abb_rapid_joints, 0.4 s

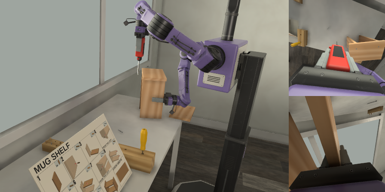R joints 79 5 30 102 -73 110 -72, 446 22 903, 85 53 1, -53 85 0, 22. L joints 131 47 72 99 77 120 25, 475 200 1251, 2 -1 -100, 28 -96 1, 46. Torso joints 845. Base. Camera -218 1367 1458, 45 -82 -34, -86 -50 7
T_ROB_R: MoveAbsJ [79.4,4.9,29.6,102.1,-72.9,110.3,-72.1], vmax, fine, tool0;
T_ROB_R: g_MoveTo 22.3;
T_ROB_L: MoveAbsJ [131.0,46.7,71.9,99.4,77.3,120.2,25.3], vmax, fine, tool0;
T_ROB_L: g_MoveTo 46.0;
Set_torso [844.7];
Set_base [0.0,0.0,0.0];

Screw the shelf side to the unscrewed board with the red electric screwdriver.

T_ROB_R: MoveAbsJ [79.5,4.8,29.4,101.9,-72.8,109.7,-71.5], vmax, fine, tool0;
T_ROB_R: g_MoveTo 0.2;
T_ROB_L: MoveAbsJ [139.2,60.8,61.8,99.9,69.7,126.3,7.2], vmax, fine, tool0;
T_ROB_L: g_MoveTo 36.0;
